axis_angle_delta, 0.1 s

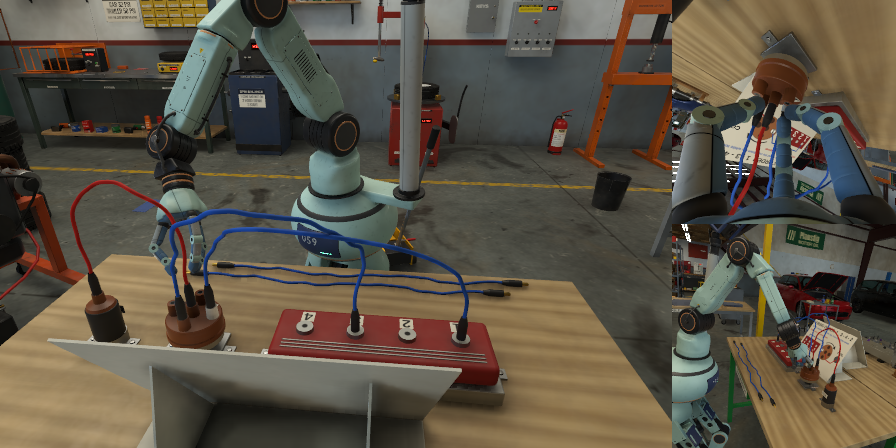R 493 11 146, 40 51 -76, -76 65 4, 18, tips 0 -33 146, 8 5 147, -7 4 146. Base. Camera 900 594 555, -76 -48 -44, -53 85 -1

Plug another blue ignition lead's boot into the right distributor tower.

position: -2.5 -2.7 -0.6; rotation: -0.91 -0.36 0.21 18.9; gripper: 1.9; thumb: 0.0 0.0 0.0; index: 0.0 0.0 0.0; middle: -0.1 0.1 0.0
base: 0.0 0.0 0.0
